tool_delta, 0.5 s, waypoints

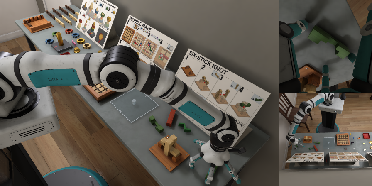R 286 842 451, 0 100 0, -81 0 -59, 117, tips 0 -67 147, 111 -36 130, 39 54 147, -39 54 146, -111 -36 131. Base. Camera 862, 0 69 72, 100 0 0

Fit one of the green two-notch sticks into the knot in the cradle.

R500500500500500500474t500514500i501500499m495493499r508488500l499499498
